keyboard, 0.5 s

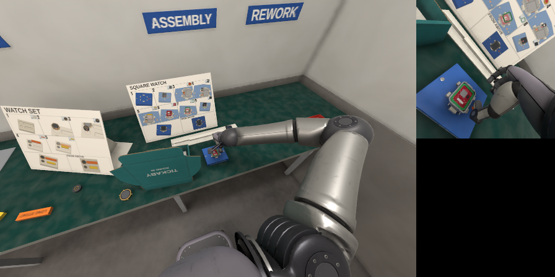R 44 567 411, 0 100 0, -32 0 95, 30, tips 13 10 91, 13 68 92, 6 37 62, -8 34 55. Base. Head -19 51. Camera 616, 0 78 63, 100 0 0

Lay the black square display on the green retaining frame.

> d34 r4 w61 k1 e5 j2 z3 thumb 0 -1 1 index 0 1 0
